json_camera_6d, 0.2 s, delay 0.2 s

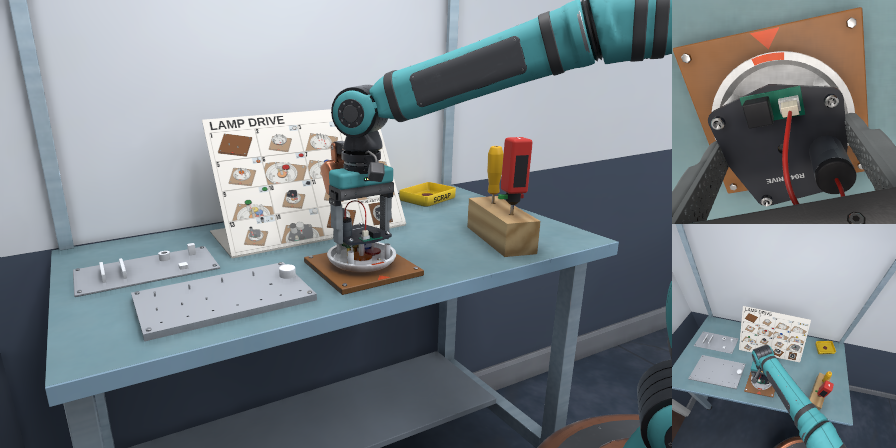R 48 15 1004, 2 95 31, -88 16 -44, 89. Base. Camera 410, -3 -95 -32
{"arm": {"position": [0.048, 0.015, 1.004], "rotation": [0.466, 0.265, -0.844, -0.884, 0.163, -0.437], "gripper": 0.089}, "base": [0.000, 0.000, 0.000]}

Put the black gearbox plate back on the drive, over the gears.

{"arm": {"position": [0.048, 0.018, 1.005], "rotation": [0.466, 0.266, -0.844, -0.884, 0.163, -0.437], "gripper": 0.079}, "base": [0.000, 0.000, 0.000]}
